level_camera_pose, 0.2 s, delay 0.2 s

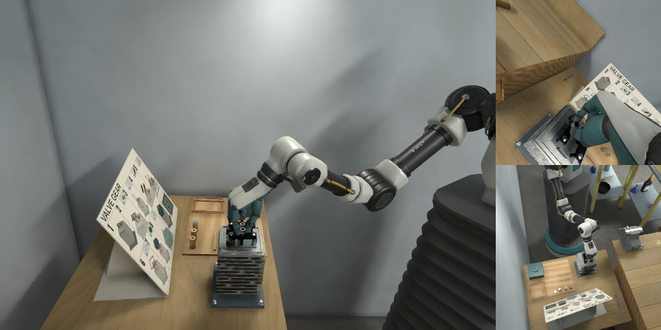R 25 483 631, -1 100 1, -95 -1 -31, 2, tips 14 35 125, 17 58 126, 7 45 70, -10 41 62, -22 41 55. Base. Camera 698, 3 43 90, 100 -8 0
R506621408499600501405499469002t500500500i500500500m500500500r500500500l500500500 B500500500

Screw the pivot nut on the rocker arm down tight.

R506621408499600501405499469006t502496499i498504499r500500499
